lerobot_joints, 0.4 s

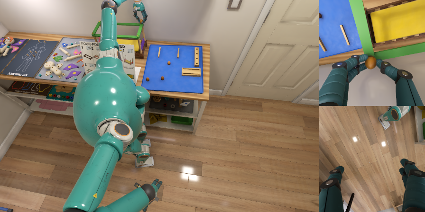R joints 65 134 -113 144 69 -36 -22, 112 -455 64, 1 1 -100, 64 77 1, 126, tips 0 -75 146, 12 74 147, -12 74 147. L joints 17 113 -38 49 -51 83 98, 248 777 248, 1 -1 -100, -82 57 -1, 16, tips 0 17 145, 12 -16 146, -12 -17 146. Torso joints 472. Base. Camera 195 -501 1024, 5 51 -86, 98 -19 -5
{"right_j1.pos": 64.8, "right_j2.pos": 134.2, "right_j3.pos": -112.7, "right_j4.pos": 143.8, "right_j5.pos": 69.4, "right_j6.pos": -36.2, "right_j7.pos": -22.2, "right_grip.pos": 100, "right_thumb_x.pos": 0.0, "right_thumb_y.pos": -74.9, "right_thumb_z.pos": 145.6, "right_index_x.pos": 11.5, "right_index_y.pos": 73.7, "right_index_z.pos": 146.7, "right_middle_x.pos": -11.5, "right_middle_y.pos": 73.7, "right_middle_z.pos": 146.7, "left_j1.pos": 16.8, "left_j2.pos": 113.3, "left_j3.pos": -37.7, "left_j4.pos": 48.9, "left_j5.pos": -51.0, "left_j6.pos": 83.3, "left_j7.pos": 98.0, "left_grip.pos": 13, "left_thumb_x.pos": 0.0, "left_thumb_y.pos": 16.8, "left_thumb_z.pos": 144.6, "left_index_x.pos": 11.5, "left_index_y.pos": -16.4, "left_index_z.pos": 145.8, "left_middle_x.pos": -11.5, "left_middle_y.pos": -17.1, "left_middle_z.pos": 146.0, "t1.pos": 471.5, "forward.pos": 0.0, "left.pos": 0.0, "turn_left.pos": 0.0}

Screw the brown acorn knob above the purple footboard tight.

{"right_j1.pos": 64.8, "right_j2.pos": 134.2, "right_j3.pos": -112.7, "right_j4.pos": 143.8, "right_j5.pos": 69.4, "right_j6.pos": -36.2, "right_j7.pos": -22.2, "right_grip.pos": 100, "right_thumb_x.pos": 0.0, "right_thumb_y.pos": -74.9, "right_thumb_z.pos": 145.6, "right_index_x.pos": 11.5, "right_index_y.pos": 73.6, "right_index_z.pos": 146.8, "right_middle_x.pos": -11.5, "right_middle_y.pos": 73.6, "right_middle_z.pos": 146.8, "left_j1.pos": 18.4, "left_j2.pos": 111.8, "left_j3.pos": -36.4, "left_j4.pos": 47.4, "left_j5.pos": -53.8, "left_j6.pos": 84.9, "left_j7.pos": 45.5, "left_grip.pos": 1, "left_thumb_x.pos": 0.0, "left_thumb_y.pos": 1.0, "left_thumb_z.pos": 137.9, "left_index_x.pos": 11.5, "left_index_y.pos": -4.4, "left_index_z.pos": 141.7, "left_middle_x.pos": -11.5, "left_middle_y.pos": -2.9, "left_middle_z.pos": 140.3, "t1.pos": 471.6, "forward.pos": -0.1, "left.pos": 0.0, "turn_left.pos": 0.0}
